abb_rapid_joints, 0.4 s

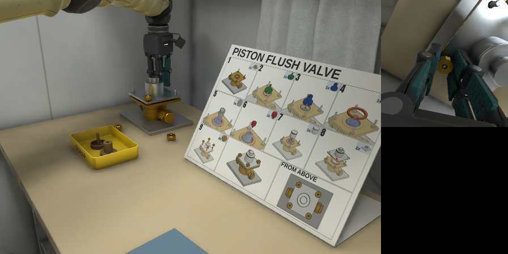R joints 99 -16 59 37 -57 -78 116, 902 280 108, -1 1 -100, -93 -36 0, 21. Torso joints 597. Camera 332 -757 437, 51 77 -38, 83 -55 0
MoveAbsJ [98.8,-16.1,58.9,36.9,-57.0,-77.8,115.7], vmax, fine, tool0;
g_MoveTo 21.3;
Set_torso [597.0];

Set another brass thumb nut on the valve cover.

MoveAbsJ [98.8,-16.3,59.0,36.5,-56.9,-78.0,114.4], vmax, fine, tool0;
g_MoveTo 31.4;
